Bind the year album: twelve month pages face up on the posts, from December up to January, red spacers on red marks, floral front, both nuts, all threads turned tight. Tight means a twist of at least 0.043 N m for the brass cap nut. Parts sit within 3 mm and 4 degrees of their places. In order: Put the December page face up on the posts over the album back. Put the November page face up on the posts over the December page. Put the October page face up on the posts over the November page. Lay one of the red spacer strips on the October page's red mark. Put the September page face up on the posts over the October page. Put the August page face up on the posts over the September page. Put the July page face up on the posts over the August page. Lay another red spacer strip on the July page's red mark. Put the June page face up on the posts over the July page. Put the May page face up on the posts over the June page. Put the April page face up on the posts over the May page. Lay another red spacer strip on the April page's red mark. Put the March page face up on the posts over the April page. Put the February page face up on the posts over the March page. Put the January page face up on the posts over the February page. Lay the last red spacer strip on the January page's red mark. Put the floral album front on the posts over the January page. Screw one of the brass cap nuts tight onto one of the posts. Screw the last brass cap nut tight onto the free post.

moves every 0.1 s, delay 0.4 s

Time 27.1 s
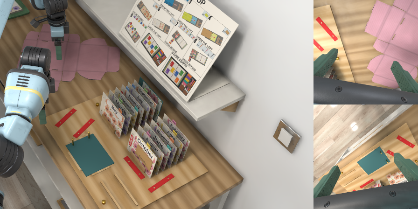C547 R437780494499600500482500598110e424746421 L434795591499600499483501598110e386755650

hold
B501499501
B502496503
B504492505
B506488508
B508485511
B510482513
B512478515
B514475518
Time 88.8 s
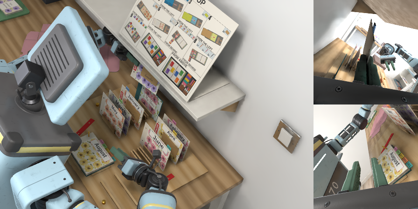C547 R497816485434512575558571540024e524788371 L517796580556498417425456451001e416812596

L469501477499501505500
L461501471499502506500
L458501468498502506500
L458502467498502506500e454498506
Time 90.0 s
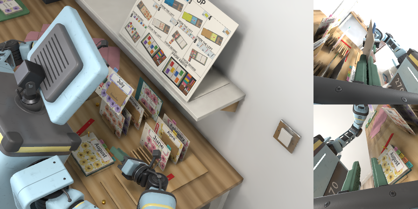C547 R497816485434512575558571540024e524788371 L483801549550506414434439457001e380815601

L491515464499502505500
L494510475499501504500
L497506487
hold
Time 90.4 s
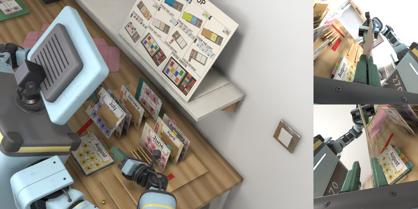C547 R497816485434512575558571540024e524788371 L478810529547509412438432460001e379818600

hold
hold
hold
R496500507
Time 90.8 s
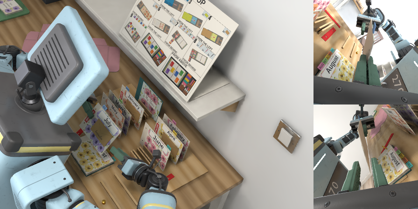C547 R497816485434512575558571540024e524788371 L475814519545510412441429461001e380819599

R490499514
R486499520
R484500523500500499500
R486500521
R489500515501500500476
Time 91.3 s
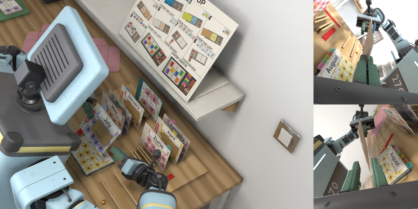C547 R496816487434512575558571540024e526788374 L475814519545511412441429461001e380819599

R494500508
hold
hold
R500500500 L500500500500500500523
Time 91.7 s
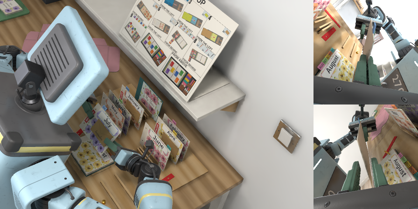C547 R491816495434513574558571540024e530789380 L475814520545511412441429461001e380819599

hold
hold
hold
R501500499499500500500 L499500501
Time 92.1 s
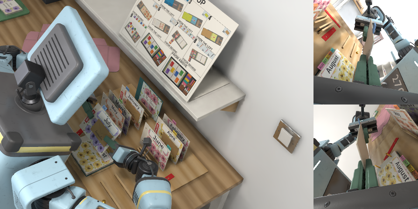C547 R489816497434512574558571540003e531790383 L475814520545511412441429461002e380819599

R504502493498501502500 L495499509
R506505487495501504500 L489499518502501499500
R502510487488501510500e497493492 L486504519509503497500
R496515491482502515500 L485511514517504495500e488481506
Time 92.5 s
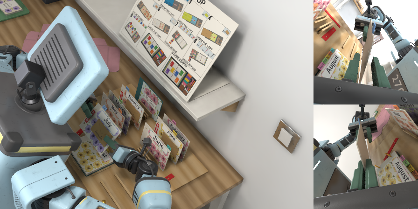C547 R489816497434512574558571540003e531789382 L475814520545511412441429461024e380819599

R493519493479503518500 L485516508523506493500
R491520493478503519500 L486518504527507491500
R491521493477502519500 L487520502528507491500
R491519494478502518500 L488520503529507491500
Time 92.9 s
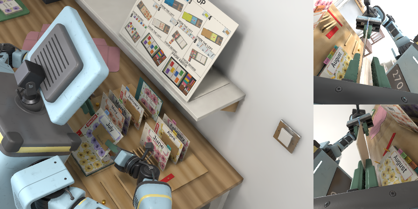C547 R490819493434514574550581529003e529787379 L471815526544517412438435457024e374814601

R493515496482502515500 L488520504528507491500
R495510497488502510500 L489518504527506491500
R498505498494501505500 L491514503522505493500
R499502499498500502500 L494509503516504495500
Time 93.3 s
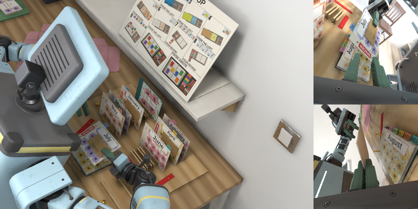C547 R486828490432518571524597498003e530787381 L465823528540545420425465443024e372807603

L497505502508502498500
hold
L500500500500500500500
hold
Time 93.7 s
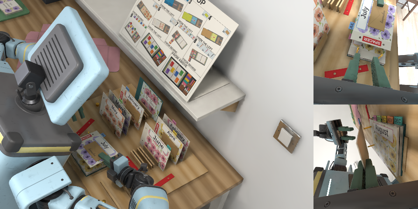C547 R484831489431520570511598483003e531786382 L461830529541565436418496443024e372805603

R500500501
R496500505
R491500510
R489500512500501500500
R489501511
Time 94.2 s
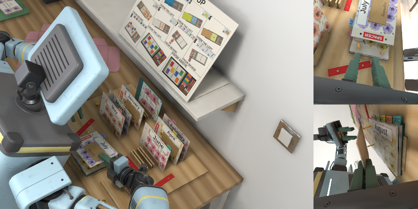C547 R484832489431519570511598483003e531786382 L460831530541568439417500444024e372804603

R493503506
R498505502
R501507500
R500507500
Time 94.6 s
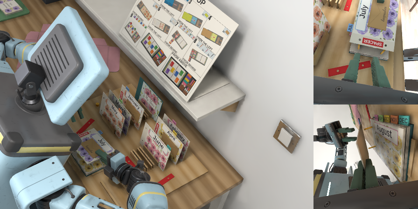C547 R480832493432520570511598483003e533788387 L460831530541568439417499444024e372804603

hold
R500502500
hold
hold
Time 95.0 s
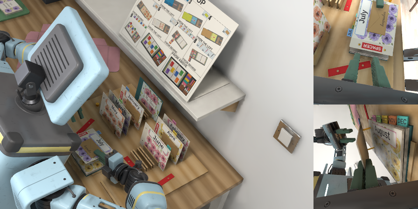C547 R480835494432520570511598483003e533790388 L460831530541567439417499444024e372804603

R499504501498500498500
R499507501496500496540
R499506501497500497540
R500503501499500499540
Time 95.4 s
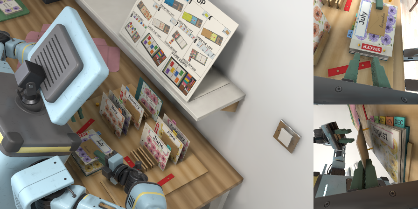C547 R480835494432520570511598483003e533790388 L460831530541567439417499444024e372804603

hold
hold
hold
hold
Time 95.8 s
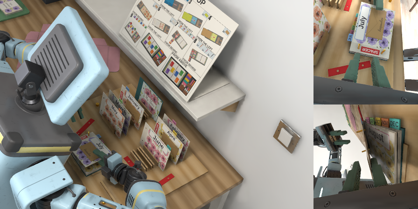C547 R479837494433525570514597479037e534789390 L460831530541567439417499444024e372804603

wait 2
R500501499
R501501498 L500501500501501500514
R506500492e498493493 L500502501505505500500
R512499485e495490485 L501504502509511501500
R516498480e491494477 L503506503513517501500
R520497479502499497476e488499472 L504508504517522501500
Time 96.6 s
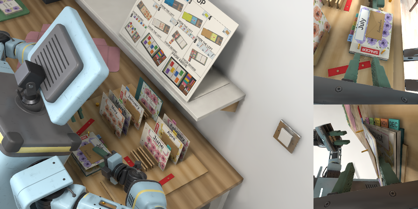C547 R480838494432525570514597479049e534789390 L460831530541568439417500444024e372805603

R530495482509498491500 L504509505519524501500
R539492485515497485500 L504509506520524501500
R544490487518496481500 L504508507520524501500
R547489488520496479500 L504508508520524501500e538492497
